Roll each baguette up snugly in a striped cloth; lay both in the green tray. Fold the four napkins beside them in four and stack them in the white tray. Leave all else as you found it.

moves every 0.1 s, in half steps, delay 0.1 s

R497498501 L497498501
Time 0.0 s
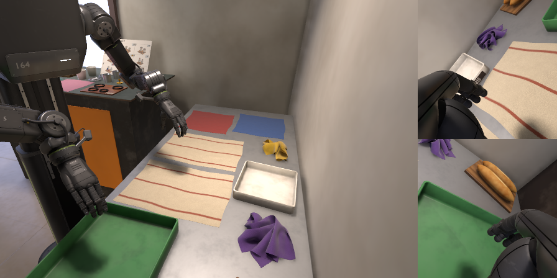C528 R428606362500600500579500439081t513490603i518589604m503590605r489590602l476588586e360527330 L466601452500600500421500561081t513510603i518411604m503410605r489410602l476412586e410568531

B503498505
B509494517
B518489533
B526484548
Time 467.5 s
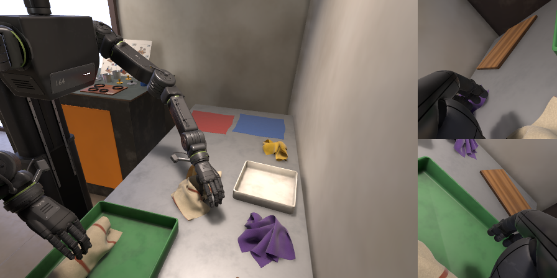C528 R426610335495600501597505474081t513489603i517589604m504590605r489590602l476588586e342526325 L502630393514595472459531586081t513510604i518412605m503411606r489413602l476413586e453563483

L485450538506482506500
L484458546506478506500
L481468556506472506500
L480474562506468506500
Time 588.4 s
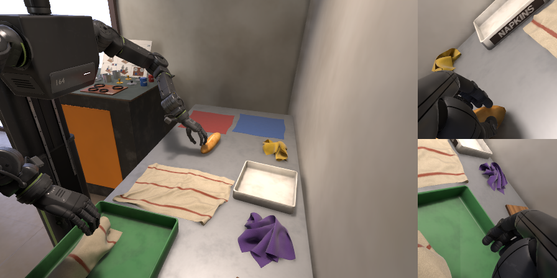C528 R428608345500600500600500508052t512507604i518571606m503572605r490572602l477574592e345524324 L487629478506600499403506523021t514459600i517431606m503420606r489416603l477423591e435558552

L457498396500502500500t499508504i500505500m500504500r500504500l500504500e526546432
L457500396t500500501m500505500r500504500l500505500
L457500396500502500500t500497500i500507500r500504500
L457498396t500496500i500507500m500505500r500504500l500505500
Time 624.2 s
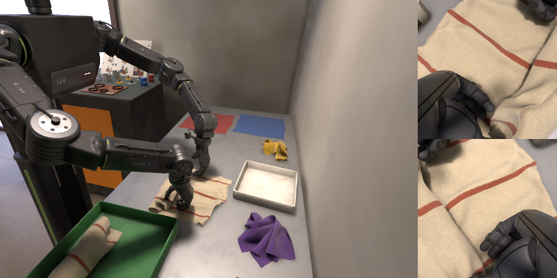C528 R474636396439577517579560514032t513517605i517562606m503562605r490562602l477564591e418559360 L485636439438576517439439552032t513483604i518439605m503438605r490438602l477436592e460555499

R500482493499498495500e499486486 L505482508497500494500
R501476491499498490500 L507476509496502491500e509480519
R501468487498498487500 L509468512494504490500
R501462487497498485500 L510464515494504487500
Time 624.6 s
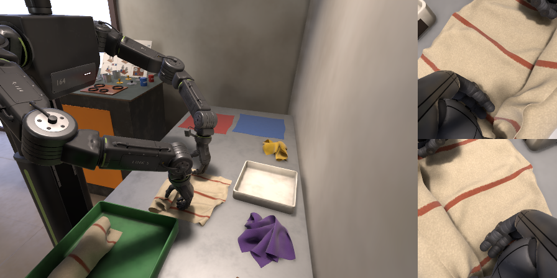C528 R474634395441579516580558515032t513517605i517562606m503562605r490562602l477564591e417558357 L486634439440579516438442553032t513483604i518439605m503438605r490438602l477436592e461553502

R497462489497500482500 L509462519492508486500
R492464498494504478500 L506464525490510485500
R485466510492508474500 L504466528488514486500
R481470521489512471500 L501470533486518485500
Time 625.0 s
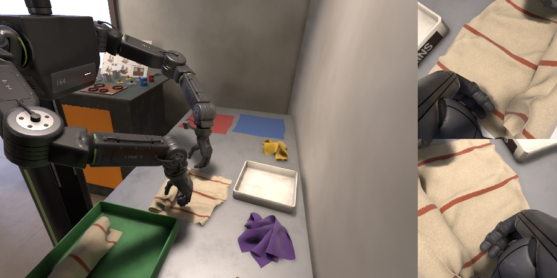C528 R475628393449585514586549513032t513517605i517562606m503562605r490562602l477564591e414554351 L489628442448584515436450558032t513483604i518439605m503438605r490438602l477436592e462548509

R475472527488514470500 L499472537486520485500
R474474533487516467500 L498474538486522485500
R471476534487516467500 L500474539484524484500
R470476536487516467500 L500476539484524484500
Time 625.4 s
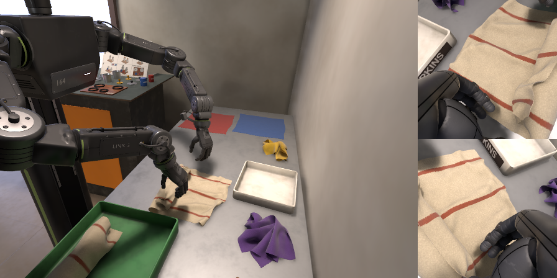C528 R472624397466593511594534504032t513517605i517562606m503562605r490562602l477564591e409553345 L489623448457589513438460568032t513483604i518439605m503438605r490438602l477436592e461546519

R472476535487516467500 L497476540484524484500
R472476535487516467500e492514502 L498476538486522485500
R475480531488516470500 L498478536488520486500
R477482528488514472500 L498482531488518488500
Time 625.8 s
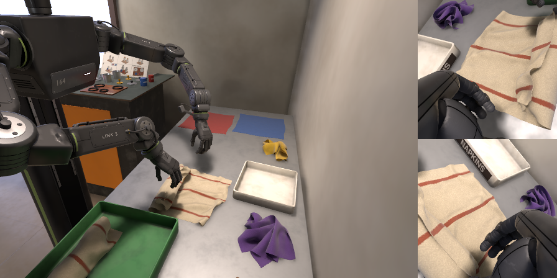C528 R468620403485599505599515493032t513517605i517562606m503562605r490562602l477564591e406555344 L490620454468594510445473579032t513483604i518439605m503438605r490438602l477436592e458544530

R482486522492510479500 L497486524491514492500
R486490515495508485500 L497490517494510494500
R493492508
hold
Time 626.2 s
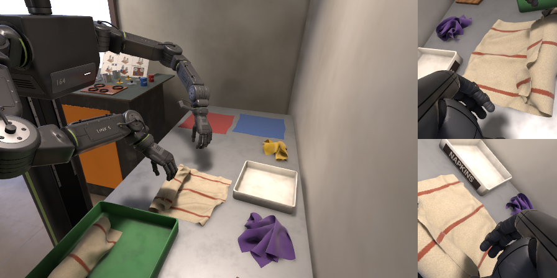C528 R466617406499600500599501485032t513517605i517562606m503562605r490562602l477564591e405558345 L490617459474596507451481585032t513483604i518439605m503438605r490438602l477436592e456543536

R497498501
hold
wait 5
Rt508485500i500509500m500508500r500509501l502500501
Rt508485501i500510500m500510501r501510501l502509499
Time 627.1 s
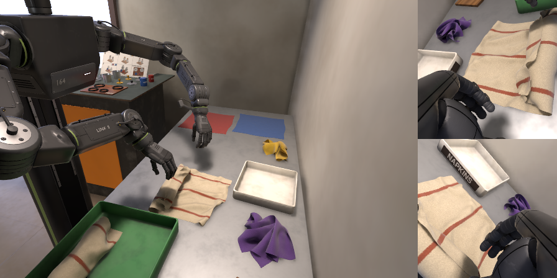C528 R465617407500600500599500484032t513517605i517562606m503562605r490562602l477564591e405558345 L490617459475596507452481586032t513483604i518439605m503438605r490438602l477436592e455543536

Rt507482499i500510500m500510501r500510501l501509499
Rt507482497i501510499m500510500r499510500l498509499
Rt507483496i501510499m500510500r498510499l497508498
Rt507486496i501510499m500510500r499510499l497508498
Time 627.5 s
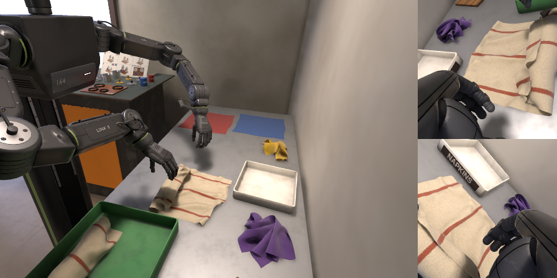C528 R465617407500600500599500484065t522496604i518574606m503574606r490575604l478573591e405558345 L490617459475596507452481586032t513483604i518439605m503438605r490438602l477436592e455543536

Rt507488495i501510498m500510499r499510498l497508497
Rt508489493i501510497m500510498r499510498l497508497
Rt510491493i501510497m500510498r499510497l498507497
Rt508493493i501510496m500510497r499510497l499505497
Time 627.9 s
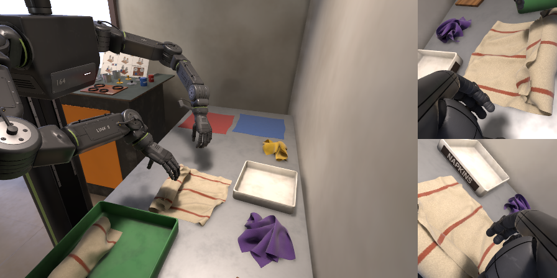C528 R465617407500600500599500484081t532480598i519588603m503587605r488588601l474584588e405558345 L490617459475596507452481586032t513483604i518439605m503438605r490438602l477436592e455543536

Rt507496496i501510496m500510497r499510496l499503498
Rt508499496i501509495m500510496r499510496l499503498
Rt507499497i501509495m500510496r499509495l499503498
Rt507497495i501508495m500510496r500509494l499503498
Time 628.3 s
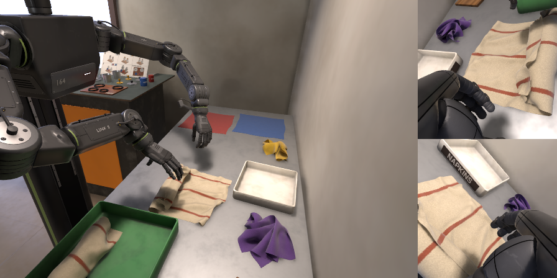C528 R465617407500600500599500484081t543476593i520600598m503600602r487601597l473588586e405558345 L490617459475596507452481586032t513483604i518439605m503438605r490438602l477436592e455543536

R497500501499500497500t506499496i501508494m501510495r500509494l499503498
R495502504t508499496i501506496m501509495r499508494
R492508509499502495500t507500497i500506495m500507496r499506495l499503498
R486512515499502490500t505499496i500505495m500505497r499505496l499503498
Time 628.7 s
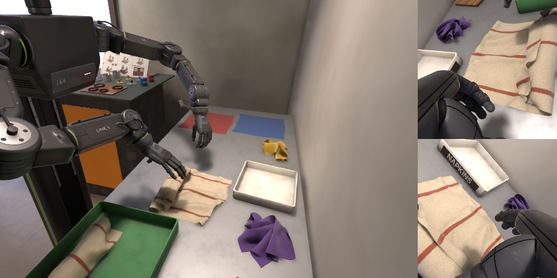C528 R465617407501600500599499484081t553476589i521611591m504613596r486613590l472591584e405558345 L490617459475596507452481586032t513483604i518439605m503438605r490438602l477436592e455543536

R482516522496504486500t507496492m500504498r500503498l499503498
R478520529497504482500t507496492i501505495m500503498r500502499l499503498
R476522532495506481500t504499496m500503498r500502498l499503498
R475526534496506479500t503500498m500503499r500502498l499503498e482554531
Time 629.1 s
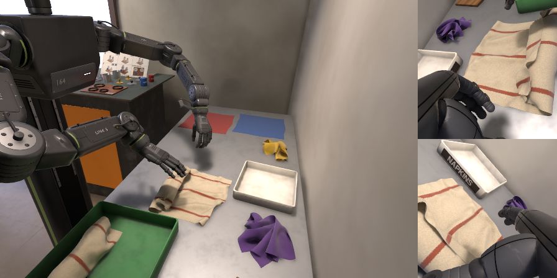C528 R463620410508600498598492482081t562476583i522616586m504619592r486618586l471595581e404562348 L490617459475596507452481586032t513483604i518439605m503438605r490438602l477436592e455543536

R477524540496504479500t504501498m500502499l499503498e435598547
R477526535496504479500t504501498m500503499l499503497e399622561
R473526530496506479500t506501496m500503498e398610563 L497498498
R471528525494508478500t508502494m500503497l499503497e417582558
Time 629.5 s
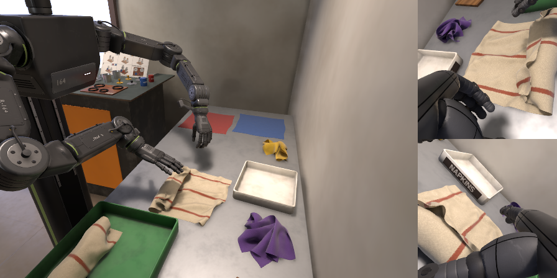C528 R460624417519598496596481480081t567477580i522619584m504623591r486620584l470598578e396576355 L490617459475596507452481586032t513483604i518439605m503438605r490438602l477436592e455543536

R475528527494508478500t508501493m500504496e436560553
R479528527494506478500t508501492l499502497e444548551
R485530526495504481500t508501491l499502497e452538546
R489530519495504481500t507501491e461530539
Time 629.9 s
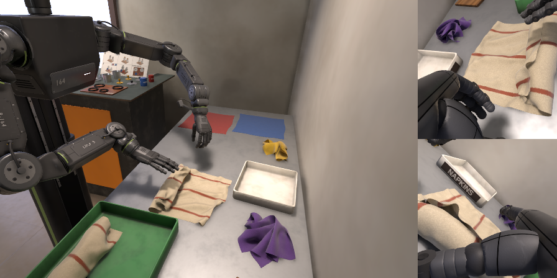C528 R457628421530595492592469477081t577481574i522619584m504628586r486620584l469600576e384588364 L490617459475596507452481586032t513483604i518439605m503438605r490438602l477436592e455543536

R495532513495502481500t507501491e469524533
R499532509495500481500t506502492e474518529
R503534506496500484500t505501493e478516526
R504534505496500484500t505501491e481514528
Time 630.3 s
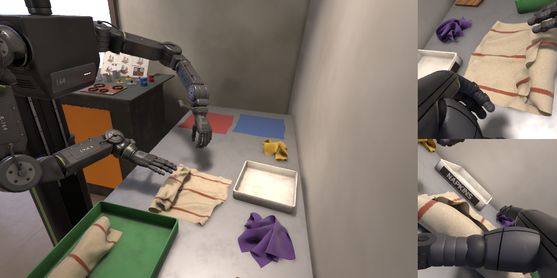C528 R456634424540591489588458477081t587486564i522619584m504628586r486620584l469600576e378593370 L490617459475596507452481586032t513483604i518439605m503438605r490438602l477436592e455543536

R504536505496500484500t505501490e484514528
R502536504496500484500t505501489e484512528
R502532504497500485500t504502491e488510528
R502530504496500486500t504503491l499502497
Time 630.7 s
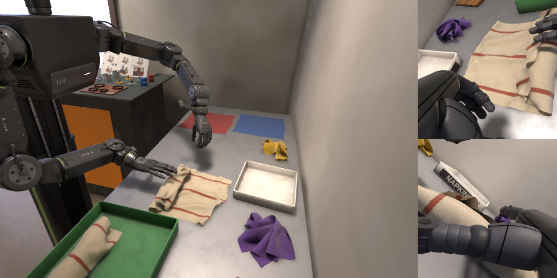C528 R458639425548586486584450478081t593489553i522619584m504628586r486620584l469600576e375595375 L490617459475596507452481586032t513483604i518439605m503438605r490438602l477436592e455543536

R502524504498500487500t504504492
R501518503498498492500t503504493
R500510500499500495500t503504492
R500504500499500497500t502503492l499502497
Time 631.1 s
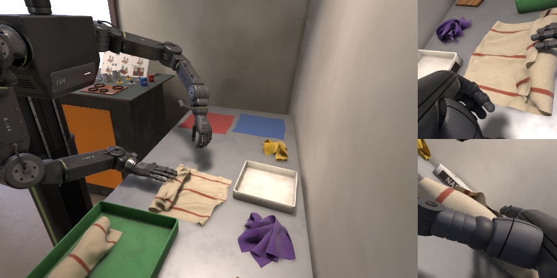C528 R459644425555582485580443479081t598494543i522619584m504628586r486620584l469601575e374596378 L490617459475596507452481586032t513483604i518439605m503438605r490438602l477436592e455543536

Rt502502494
Rt501502495l500503497
Rt501501495
Rt501501493
